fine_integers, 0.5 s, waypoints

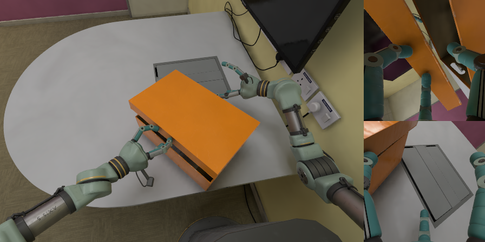R 724 -91 187, 62 67 -40, 71 -70 -6, 142, tips 0 -83 146, 71 41 147, -71 41 147. L 509 192 216, 56 -78 -28, -21 19 -96, 60, tips 0 48 148, 30 -12 145, -30 -13 144. Camera 241 175 761, 50 -10 -86, -18 -98 0
72450,-9108,18682,-21328,-8487,-13555,14210,0,-8267,14574,7074,4084,14672,-7081,4085,14669,50917,19203,21645,-7681,21412,-16405,5970,0,4846,14807,3014,-1169,14482,-3007,-1305,14445

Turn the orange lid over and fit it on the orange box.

72128,-8299,18619,-21315,-8464,-13505,14210,0,-10567,13374,7067,4080,14675,-7068,4078,14675,51305,18701,21654,-7778,21846,-16099,6081,0,4867,14808,2960,-1528,14587,-2956,-1604,14640
